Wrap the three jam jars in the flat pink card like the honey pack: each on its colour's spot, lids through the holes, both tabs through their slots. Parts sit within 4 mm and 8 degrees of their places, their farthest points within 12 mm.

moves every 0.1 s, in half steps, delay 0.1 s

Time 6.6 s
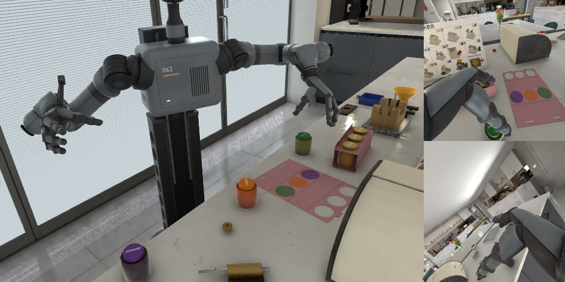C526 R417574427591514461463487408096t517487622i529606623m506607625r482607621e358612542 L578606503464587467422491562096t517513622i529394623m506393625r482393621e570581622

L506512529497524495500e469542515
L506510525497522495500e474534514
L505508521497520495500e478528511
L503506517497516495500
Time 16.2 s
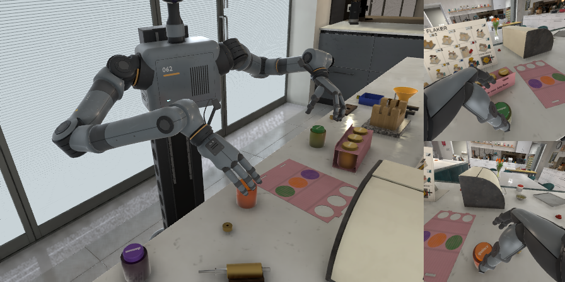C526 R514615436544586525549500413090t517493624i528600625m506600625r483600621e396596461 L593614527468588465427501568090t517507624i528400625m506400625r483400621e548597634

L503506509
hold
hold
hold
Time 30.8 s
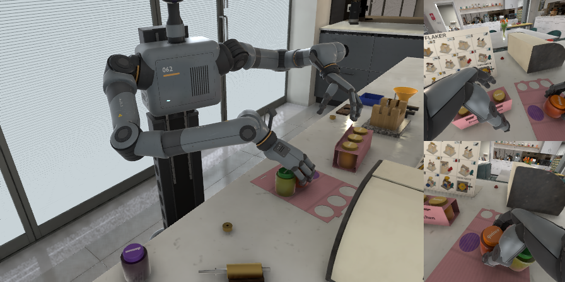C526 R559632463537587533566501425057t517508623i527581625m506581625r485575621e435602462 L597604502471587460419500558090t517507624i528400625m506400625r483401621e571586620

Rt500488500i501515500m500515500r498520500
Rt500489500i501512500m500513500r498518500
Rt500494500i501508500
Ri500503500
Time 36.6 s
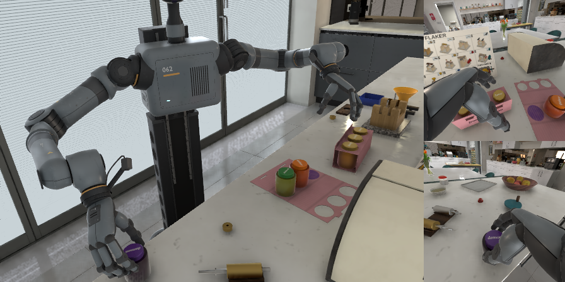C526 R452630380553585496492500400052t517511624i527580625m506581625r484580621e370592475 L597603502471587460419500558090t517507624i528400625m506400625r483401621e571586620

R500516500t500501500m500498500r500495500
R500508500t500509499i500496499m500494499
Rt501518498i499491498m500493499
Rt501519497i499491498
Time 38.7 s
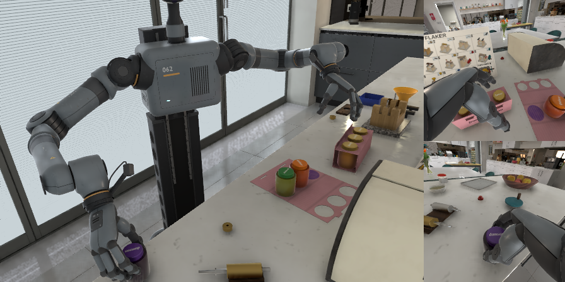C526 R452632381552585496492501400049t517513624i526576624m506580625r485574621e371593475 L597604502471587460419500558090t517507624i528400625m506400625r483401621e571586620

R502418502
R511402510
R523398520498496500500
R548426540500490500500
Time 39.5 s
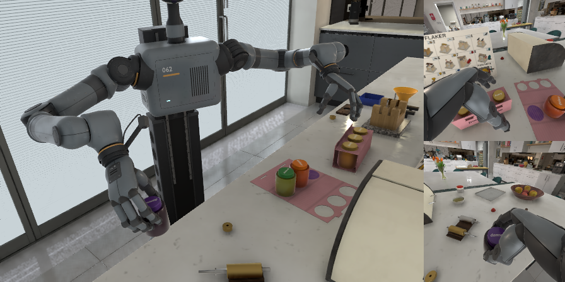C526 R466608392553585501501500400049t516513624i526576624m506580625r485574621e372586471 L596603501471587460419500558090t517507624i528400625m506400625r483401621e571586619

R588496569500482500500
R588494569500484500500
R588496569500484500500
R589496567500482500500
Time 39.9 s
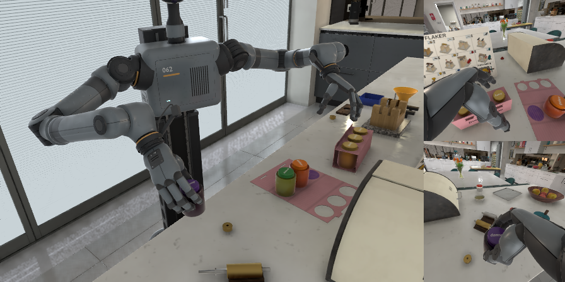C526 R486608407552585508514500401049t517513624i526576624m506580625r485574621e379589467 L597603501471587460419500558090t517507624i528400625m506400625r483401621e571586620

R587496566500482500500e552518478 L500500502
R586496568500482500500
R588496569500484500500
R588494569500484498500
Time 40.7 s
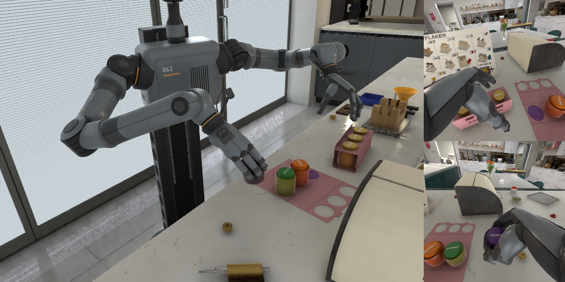C526 R524608437549585521539500408049t517513624i526576624m506580625r485574621e405594458 L597604502471587460419500558090t517507624i528400625m506400625r483401621e571586620

R588496569500482500500
R586496568500482500500
R587494566500484498500e584500505
R587494566500484498500t504521497e585500511
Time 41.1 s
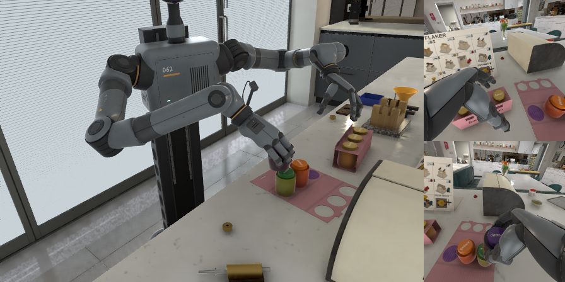C526 R544608453545585527551501414049t517513624i526576624m506580625r485574621e423594456 L597604502471587460419500558090t517507624i528400625m506400625r483401621e571586620

R587496566498484500500e585494515
R586498568498484500500
R583506564500484498500
R560532546500488498500
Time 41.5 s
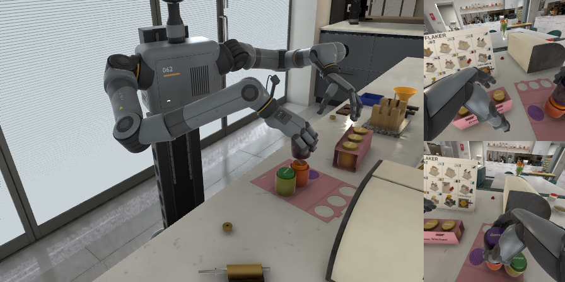C526 R563609468541585532561500421049t518513624i526576624m506580625r485573621e442593460 L597604501471587460419500558090t517507624i528400625m506400625r483401621e571586620

R532560525500494500500
R511574508t501521497r500498500
R500572500500500498500
R496552499e490514502
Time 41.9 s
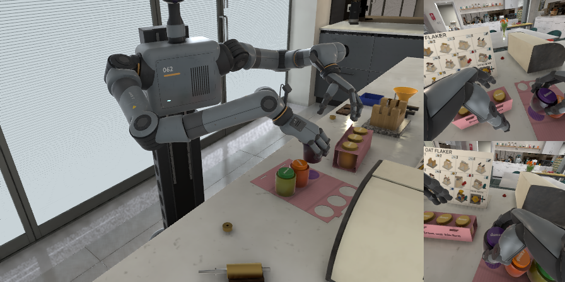C526 R572620475539585535566501425049t518513624i526576624m506580625r485573621e449595464 L597604502471587460419500558090t517507624i528400625m506400625r483401621e571586620

R496530501e492500497
R498510500e497494495
hold
hold
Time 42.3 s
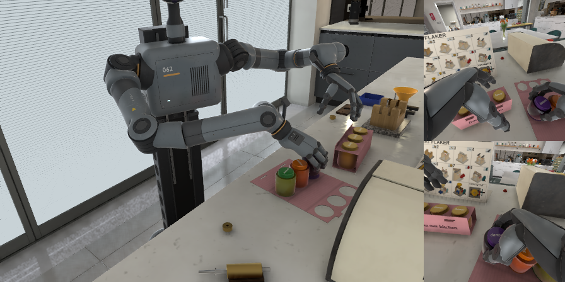C526 R572629475540585535566500425049t517513624i526576624m506580625r485573621e447597465 L597604502471587460419500558090t517507624i528400625m506400625r483401621e571586620

R496496499
hold
R498504500
R500510500
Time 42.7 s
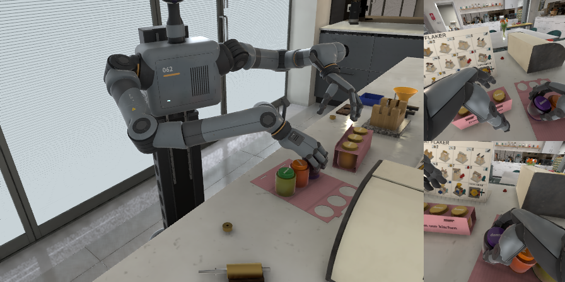C526 R572629475540585535566500425049t517513624i526576624m506580625r485573621e447597464 L597604501471587460419500558090t517507624i528400625m506400625r483401621e571586620

R500514502
R500510502
hold
R496502499
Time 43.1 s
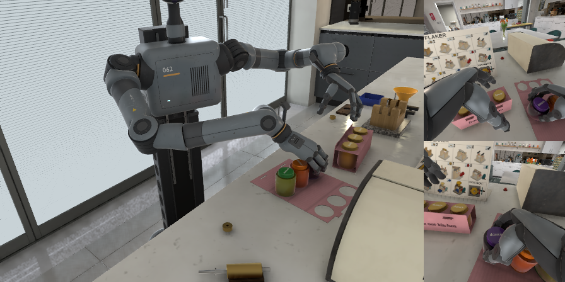C526 R572632475540585535566500425049t518513624i526576624m506580625r485573621e448598465 L597604502471587460419500558090t517507624i528400625m506400625r483401621e571586620

hold
hold
hold
R496500499
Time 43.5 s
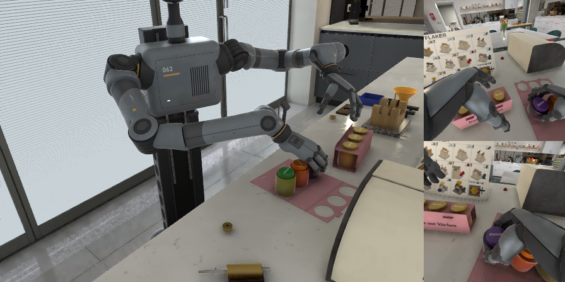C526 R572632475540585535566500425049t518513624i526576624m506580625r485573621e447598465 L597604502471587460419500558090t517507624i528400625m506400625r483401621e571586620

R494498499
hold
hold
hold
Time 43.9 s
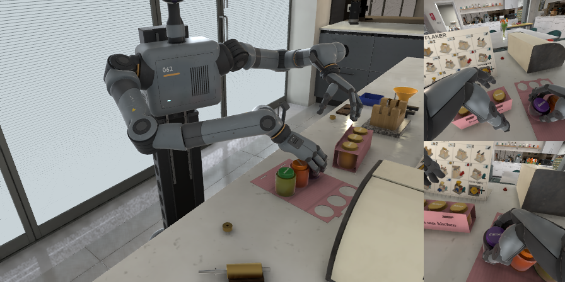C526 R571632475540585535566500425049t518513624i526576624m506580625r485573621e447598465 L597604502471587460419500558090t517507624i528400625m506400625r483401621e571586620

R498502502t500516498i500493499m500493498 Lt500497500i500503500m500503500r500502500
Rt500505500i500498500m500497500r500499500 Lt500492500i499509500m500508500r501508500
Rt500499500i500501500m500501500r500501500 Lt500489500i499512500m500512500r501511500
Rt500499500i500501500m500501500r500502500 Lt500490500i499512500m500512500r501511500
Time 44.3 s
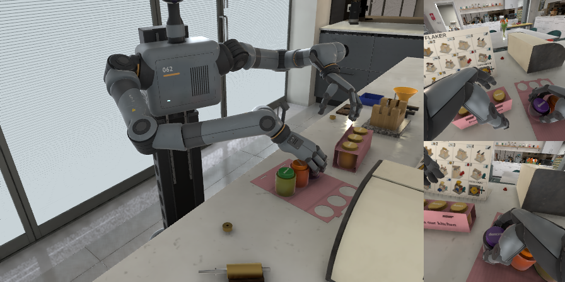C526 R571632475540585535566500425050t518512624i526577625m506581625r485573621e447598465 L597604502471587460419500558078t517501624i528407625m506405625r483406621e571586620

Rt500498500i500501500m500502500r500502500 Lt500490500i500505500m500506500r500505500
Rt500498500i500502500m500502500r500503500 Lt500497500i500505500m500505500r500505500
Rt500495500i501507500m500505500r499507500 Lt500497500m500504500r500504500
Rt499491500i501514500m500510500r499515500 Lt500501500i500501500m500501500
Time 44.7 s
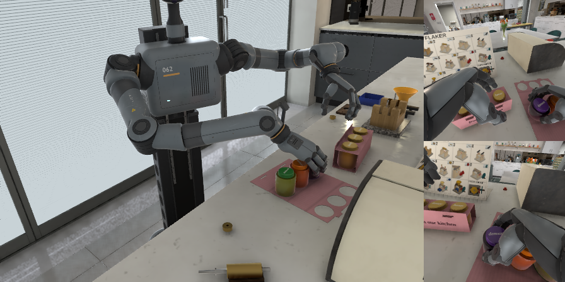C526 R571632475540585535566500425055t518509624i527580625m506583625r485576621e447598465 L597604502471587460419500558059t517491624i527416625m506415625r484415621e571586620

Rm500508500r499514500 Lt500493500i500504500m500502500
Ri501506500 Lt500498500i500501500m500501500
Rr500504500 Lt500495500i500504500m500503500
Lt500501500i500499500m500500499
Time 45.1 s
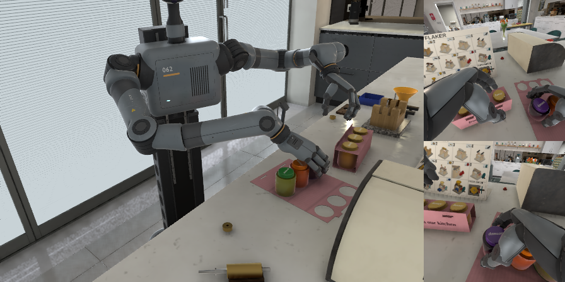C526 R571632475540585535566500425074t517501624i528592625m506592625r483591621e447598465 L597604502471587460419500558052t517487624i527419625m506418625r484417621e571586620

Rt500501500 Lm500499500
Lm500499500
Li500499500
hold
R500498500
R500490500 L495500491500502500500
R500478500 L491502478502504500500
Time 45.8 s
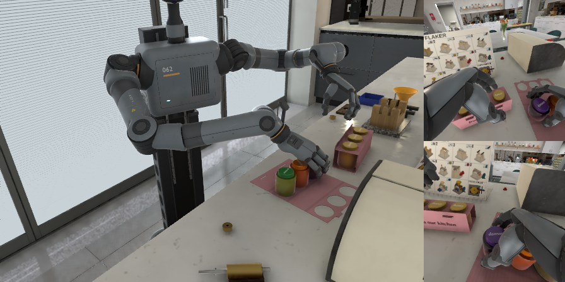C526 R571632475540585535566500425074t517501624i528592625m506592625r483592621e447598465 L596604502471587460419500558054t517488624i527418625m506417624r484417621e571586620

R500460498 L482504459504506499500
R498444498 L474506443504508499500
R492436499 L471506437504508499500
R488436502498500500500 L471506439506508499500
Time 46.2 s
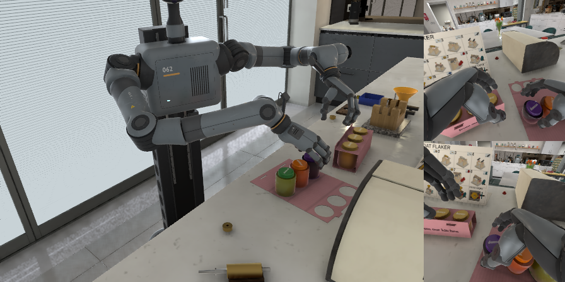C526 R571622475540585535566500425074t517502624i528592625m506592625r483592621e447595463 L592605492469588464422498562054t517488624i527418625m506417624r484417621e577581613

R490450502e499482492 L477506452504506499500
R494466501e501490496 L485504467502504498500
R496484501e500500500 L492502485
L499498496
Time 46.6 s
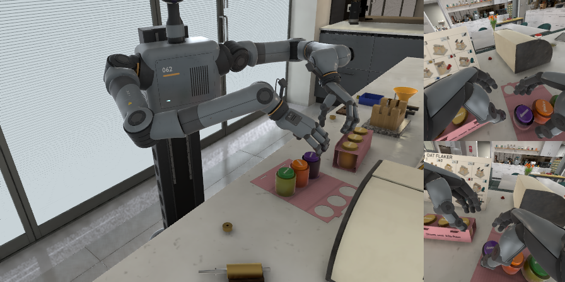C526 R569613475540585534566499425074t517502624i528592625m506592625r483592621e447590461 L588606483469590468425497566054t517488624i527418625m506417624r484417621e583572604

R500500502
hold
hold
hold
R488498500498500502500t500504500i499495500m500495500r500495500 L494502489500504500500t500495500i499506500m500506500r501506500
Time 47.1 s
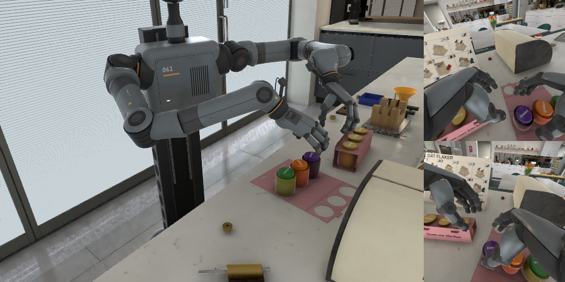C526 R569613475540585534566499425074t517502624i528592625m506592625r483592621e447591461 L589606483469589468424497565054t517488624i527418625m506417624r484417621e583571603

R473494502494500501500t500510500i499489500m500489500r501489500 L488504474502506498500t500489500i499511500m500511500r501511500
R457490501492500501500t500510500i499488500m500488500r501489500 L480504456504506499500t500489500i499512500m500512500r501512500
R439490501490500500500t500510500i499488500m500488500r501488500e477496490 L475504441506506499500t500489500i499512500m500512500r501513500e523502433
R421492502488500500500t500509500i499488500m500488500r501488500e434500482 L471508425507508497500t500490500i499506500m500505500r501506500e524552411
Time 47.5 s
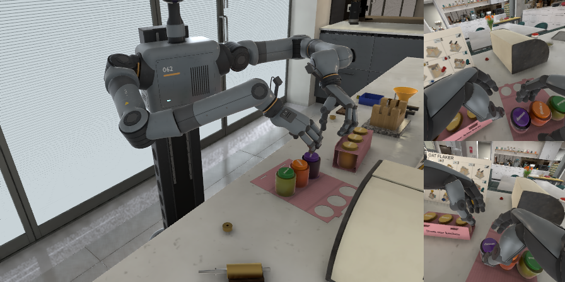C526 R564612476540586531566497425056t517510624i527582625m506582625r484583621e443590459 L586607477468590470427496568035t517480624i526428625m506427625r485427621e586567598

R410498506486500500500t500509500i500495500m500494500r500495500e422498482 L467514412509512497500t500495500i499506500m500505500r501506500e519572390
R407512510482500501500t500504500m500499500r500495500e419500487 L470524406510512498500t500496500m500504500
R413526513478502501500t500503499i500496499m500497499e426506494 L480532410510508498500t500495498i500505499
R445542514476502500500i500497500m500498500e453512501 L493538426510504500500t500498500i500501500
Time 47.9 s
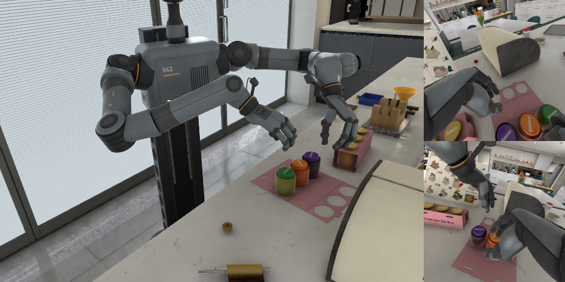C526 R546612476540589521565488425037t517519624i526573625m506573625r485573621e427591456 L581610460467592480432492573019t517471624i525436625m506435625r486436621e590579575

R479554517478502499500t500503500i500499500m500499500e483522507 L505542444510502500500i500499500
R498544514484500498500t500510498i500496499m500498499 L512534463506502499500t500501500
R502528510492500499500t499500500i500499500m500499500 L509522479502500500500
R501512504496500501500t500504500i500497500m500498500 L505508493500498500500
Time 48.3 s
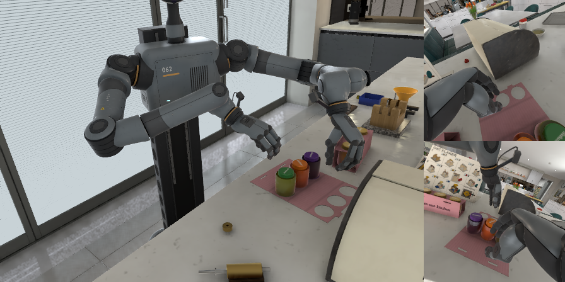C526 R538621478542591506564475427030t517524623i526570624m506570624r485570621e420594456 L581619447467594488434486574016t517469624i525437625m506437625r486437621e588585559

Rt500497501i500502501m500501501 L498500498
R498500500500500500500m500501500 L498498500
hold
hold
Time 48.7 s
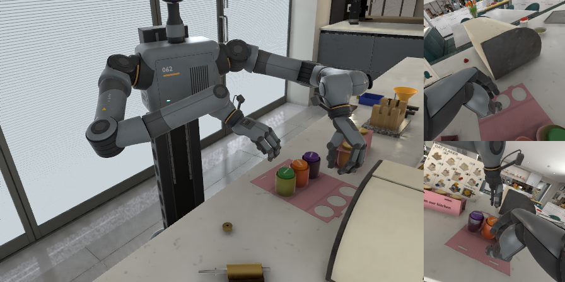C526 R538623479542591504564474428029t517524623i526570625m506570625r485570621e421595457 L581620446467594488434486573016t517469623i525437625m506437625r486437621e587585558

hold
Ri500496500m500496501r500496501
Ri499492498m500492497r501492498
Ri499492498m500492497r501492498
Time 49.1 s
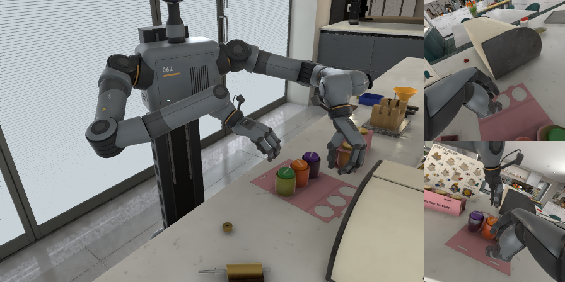C526 R538623479542591505564474428028t517523623i525568625m506568625r486568622e421595457 L581620446467594488434486573016t517469623i525437625m506437625r486437621e587586558

Ri499492498m500492497r501492497
Ri499492497m500492496r501492497
Ri499492497m500492496r501492497
Ri499492497m500493496r501493497
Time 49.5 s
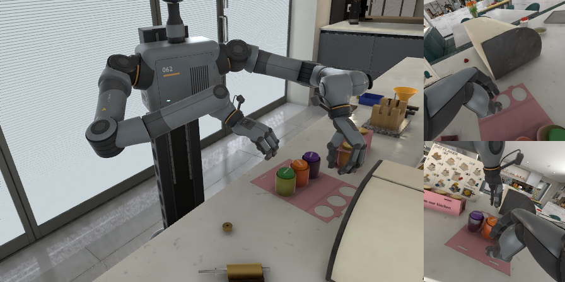C526 R538623479542591505564474428017t517523624i524557621m506557620r486557618e421595457 L581620446467594488434486573016t517469623i525437625m506437625r486437621e587586558

Ri499492497m500493496r501493496
Ri499493496m500493495r501493496
Ri499493496m500493495r501493496
Ri499493496m500494495r501493496
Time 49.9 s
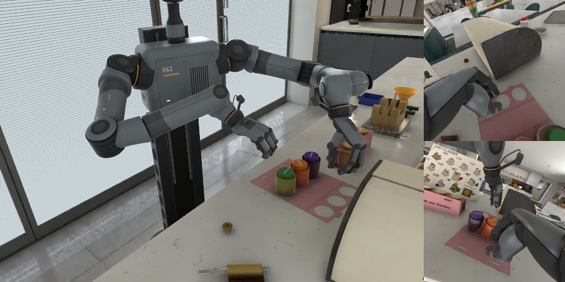C526 R538623479542591505564474428008t517523624i524547617m506548614r487548613e421595457 L581620446467594488434486573016t517469623i525437625m506437625r486437621e587586558

Ri499493496m500494495r500494495
Ri500494496m500494495r500494495
Ri500496496m500494494r500494495 Lt514495500i501487502m500495502r500499500
Ri500497497m500495494r500494495 Lt538479492i504459498m500472505r499485503
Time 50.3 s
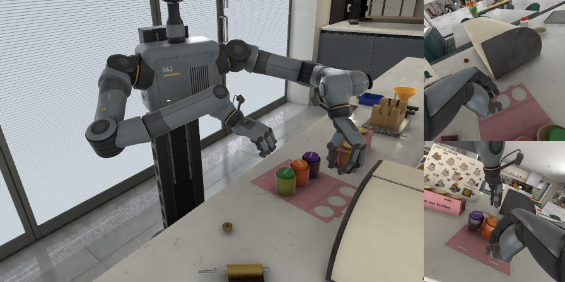C526 R538623479542591505564474428000t517523624i523539612m506540607r488540607e421595457 L581620446467594488434486573016t517469623i525436625m506437625r486437621e587586558

Ri500498497m500495494r500494495 Lt548461478i506439485m500442499r497464502
Ri500498497m500495494r500495494 Lt534449463i506443475m500431484r494440489
Rm500495494r500495494 Lt503447459i504463475m500444474r494438474
Ri500499498m500496494r500495494 Lt487464472i502482484m500469478
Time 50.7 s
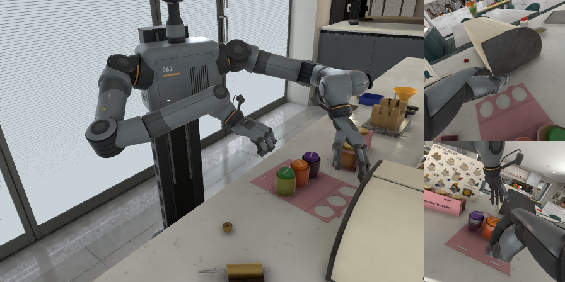C526 R538623479542591505564474428000t517523624i523536608m506533599r488532600e421595457 L581620446467594488434486573037t572423594i532369608m506369620r481385619e587586558

Ri500499497m500498495r500496494 Lt490486490i501495496m500491492r499489492
Rr500496494 Lt498501502i499511511m500508506r500501500
Ri500499497m500500497r500497495 Lt498514509i495541527m500546521r503526516
Ri500499497m500500497r500498496 Lt489527511i493571526m500587503r506567512
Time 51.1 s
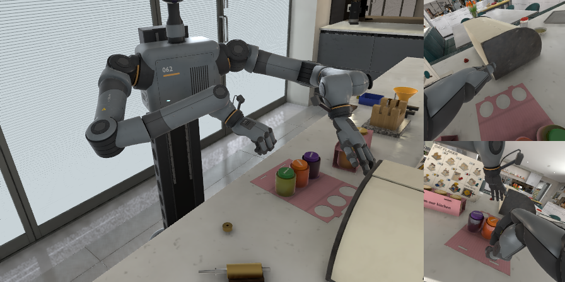C526 R538623479542591505564474428000t517523624i523534605m506531594r489527592e421595457 L581620446467594488434486573022t561401578i532367607m506358611r479364605e587586558

Ri500499497m500500497 Lt477538507i492577511m500588464r508590478
Ri500499497m500500497r500500498 Lt469542497m500553454r505567453
Ri500499497m500500497r500500498 Lt475531494r502527457
Ri500499497m500500497r500500498
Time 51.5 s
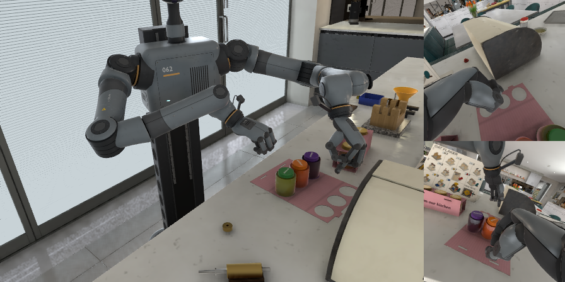C526 R538623479542591505564474428000t517523624i523533600m506531589r489526588e421595457 L581620446467594488434486573000t536444587i524452624m506455583r487459580e587586558

Ri500499497r500500498 Lt491507496i500497501m500501494r500501493
Ri500499497m500501497r500500498 L500502500t492504495i501490504r500500496
Ri500499497r500501498 L505506497502500500500t492505495m500500497
Rm500501498r500501498 L510514489t493505494i501488505
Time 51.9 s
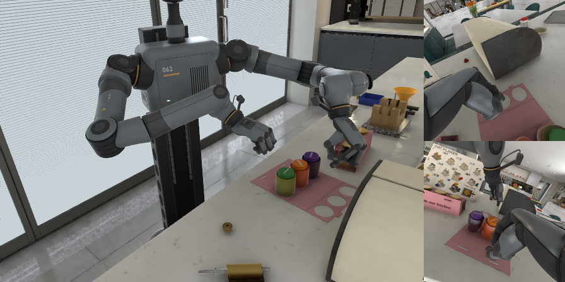C526 R538623479542591505564474428000t517523624i523532596m506531586r489526586e421595457 L581620446467594488434486573000t535452587i522465618m506456575r487460568e587586558

R504508503i500500498m500501498r500501498 L518528478504502501500t493505495i501487505
R508518503498502502500i500500498m500501498r500500497 L525542470508502501500t494505494i501484507
R513536506495502505500i500500498m500501497r500500497 L534554463510500502500t494506495i501487506
R517548509495502507500i500500497r500500497 L537562459510500502500i501482508
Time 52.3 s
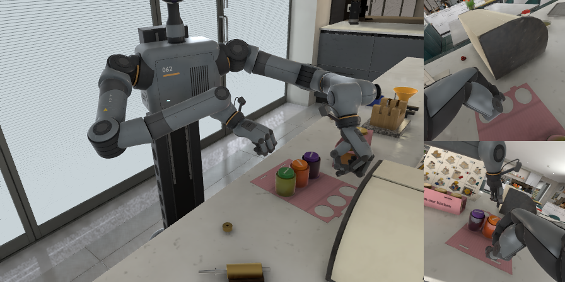C526 R539626479541591503564474427000t517523624i523531594m506532583r488527583e422595457 L586627441466594493434482573000t535453586i522467617m506456575r487460567e586587553

R515552508495502505500m500501497 L530556466508500501500t494507495i501487506
R509546505495502503500i500500498r500501498 L520546479504500501500t495507495i502480509
R503534505i500500498m500501498r500501498 L509534491t495507495i501484508
R500526502i500500498m500501498r500501498 L502526498t495507495i502479510
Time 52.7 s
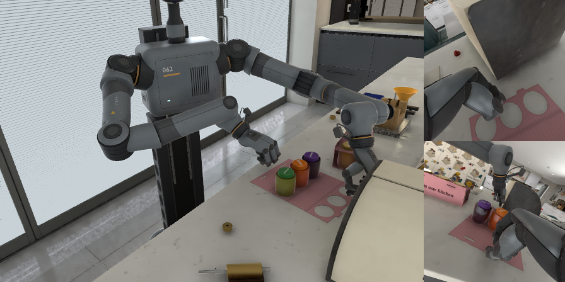C526 R542636481537593500564474427000t517523624i523531590m506534580r488527579e426599459 L592639435465593498435477572000t535455586i522468616m506456575r487460567e582590543

R500520502i500500498m500501498r500501498 L500518500
R500514500i500500498m500501498r500501498 L500514500t498501498i500496502
R502514498i500500498r500501498 Lt498500498i500498501
Ri500500498r500501498 L500514498t498499498i500496501
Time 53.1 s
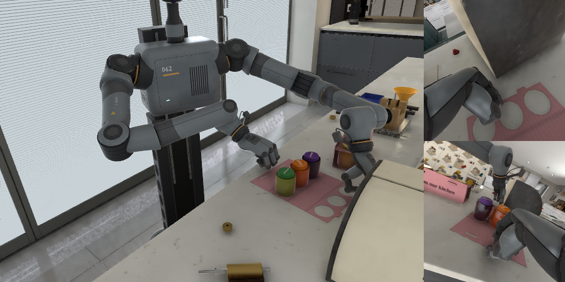C526 R542639481538593499564474428000t517526623i523531588m506535577r488528577e426600460 L592641435465594497435478572000t530459582i524452624m506456575r487460567e581591543

Ri500500498r500501498 Lt498499499i500499500
Ri500500498r500501498 Li500497501
Ri500501498r500501498 L498512502t498499499i500495502
R507508491i500501498r500501498 L495508503t498498499i500496502
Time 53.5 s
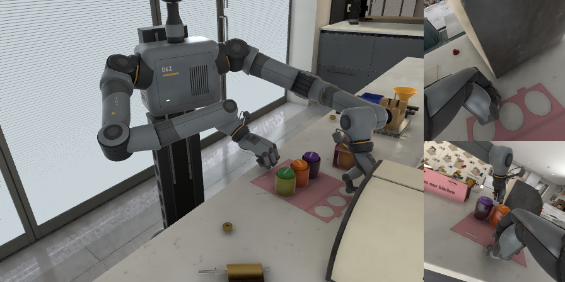C526 R542639481537593500564474428000t517526623i523532585m506535577r488530574e427600460 L592641435465594497435479572000t527458581i523453623m506456575r487460567e581591543

R512502488r500501498 L493504507t497498499i500497501
R512502486r500501498 L493506507i500500499
R510502487r500501498 L495506507i500502499
R507504491r500501498e501506504 L493504507t499499500i500498501
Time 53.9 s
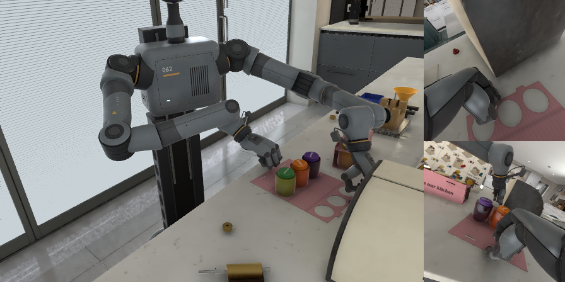C526 R544638480537593500564474428000t517522624i523532584m506535577r488531571e427599459 L591641436465594497435478572000t524457581i524452623m506456575r487460567e582591544

R507504491r500501498e501506504 L495502505
R508504489r500501498e502504502 L495504503i500503499
R508504489r500501498 L495504503i500505498
R506504489
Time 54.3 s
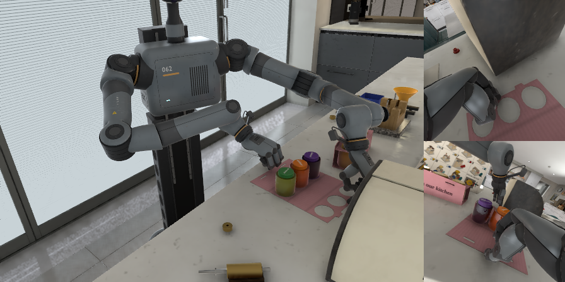C526 R544638479537593500564474428000t517518624i523532584m506535577r488532569e428600460 L590641437466594497434478572000t523456581i524450625m506456575r487460567e582591545

Li499507497
R503502492 L496502501
L496500501i499509496
R503500494 L498498502i499510496
R503498494 L498496502i499511495
